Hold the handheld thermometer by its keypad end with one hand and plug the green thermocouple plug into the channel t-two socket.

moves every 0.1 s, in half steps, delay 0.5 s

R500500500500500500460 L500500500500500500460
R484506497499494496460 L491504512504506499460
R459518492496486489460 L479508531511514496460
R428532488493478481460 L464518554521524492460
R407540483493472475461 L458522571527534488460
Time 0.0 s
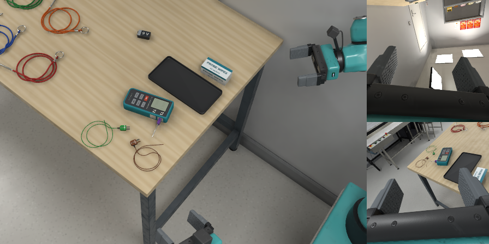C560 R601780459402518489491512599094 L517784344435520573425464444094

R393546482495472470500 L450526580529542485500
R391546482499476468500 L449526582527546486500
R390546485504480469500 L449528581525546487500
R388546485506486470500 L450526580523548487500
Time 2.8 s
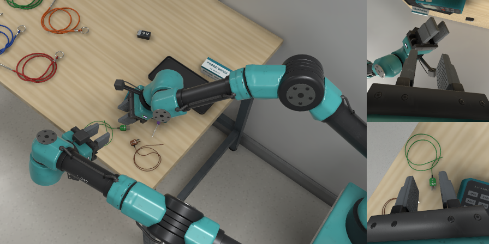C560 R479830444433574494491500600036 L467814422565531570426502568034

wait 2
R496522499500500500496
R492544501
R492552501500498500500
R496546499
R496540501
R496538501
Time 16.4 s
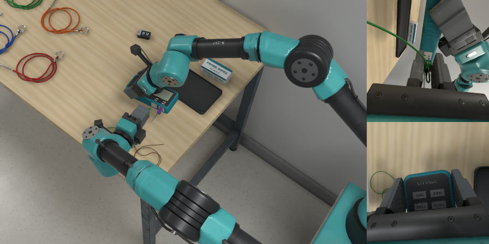C560 R486825470442578523547509588072 L496823447548509587501400509016

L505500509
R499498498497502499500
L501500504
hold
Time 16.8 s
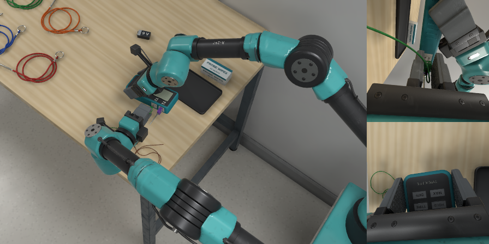C560 R486825470442578523547509588072 L497823448548509587502400509016

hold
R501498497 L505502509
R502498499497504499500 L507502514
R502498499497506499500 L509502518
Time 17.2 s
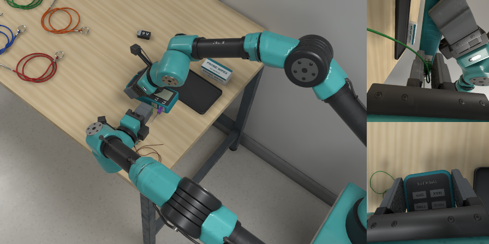C560 R486825470442578523547509588072 L498823449548509587502400509016

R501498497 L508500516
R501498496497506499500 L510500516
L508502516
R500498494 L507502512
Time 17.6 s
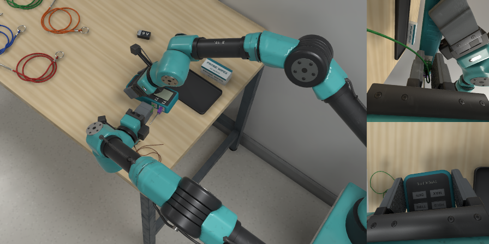C560 R486826471442578523547509588072 L498824450548509587502400509016

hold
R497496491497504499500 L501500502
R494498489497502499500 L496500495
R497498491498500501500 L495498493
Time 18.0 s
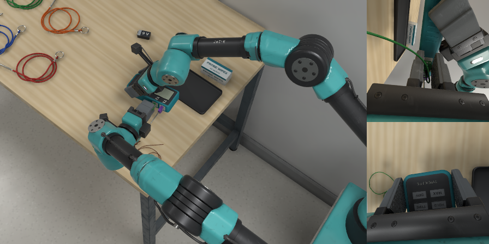C560 R487826471442578524548509588072 L499824452548509587502400509016

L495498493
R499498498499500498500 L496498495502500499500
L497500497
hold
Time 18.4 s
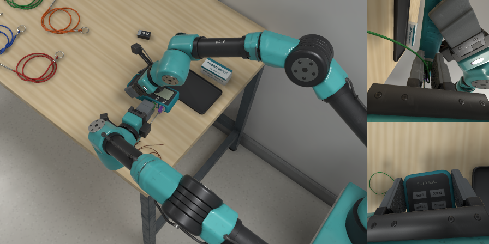C560 R487826471442578523547509588072 L499824452548509587502400509016

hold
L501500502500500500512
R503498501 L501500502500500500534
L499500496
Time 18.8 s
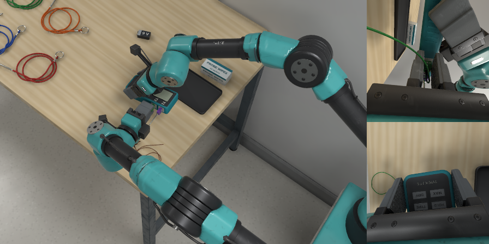C560 R486825470442578523548509587072 L498824451548508587501400509016

L493498486
L482496468
R500500500 L475496454
R496512499502494499500 L475496456
R490528502506488500500 L480496463
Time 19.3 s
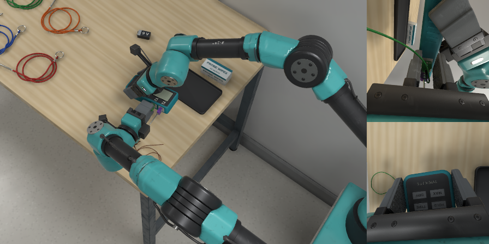C560 R486825470442578523547509588072 L499824451548508587501400509026

R485544501511484500500 L479490461
R484552502513482500500 L473482450
R488558502508486499500 L473470450
R494558502504492501500 L475466456
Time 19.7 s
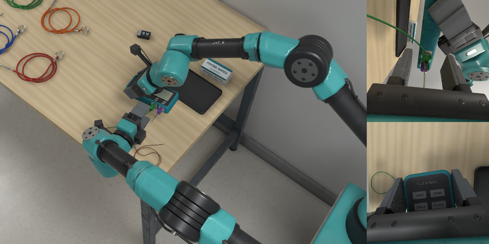C560 R486825470442578523547509588072 L495823445548508587501400508050

R497546499 L481470466
R499532498 L487480477
R500520500 L494488489
R500514500
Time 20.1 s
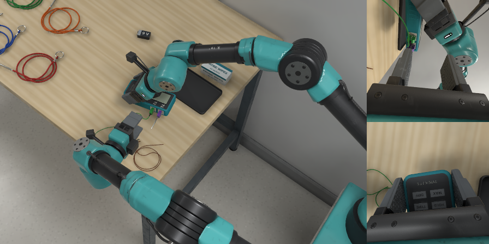C560 R483834470439576522537503593072 L490821435548508587501400508050

hold
hold
R500498500
hold
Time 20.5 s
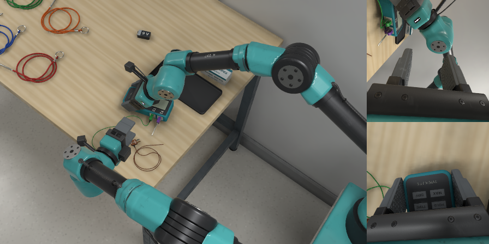C560 R482844470438575521534501594072 L486814428548508587501400508050

hold
hold
R500500500500500500514
hold
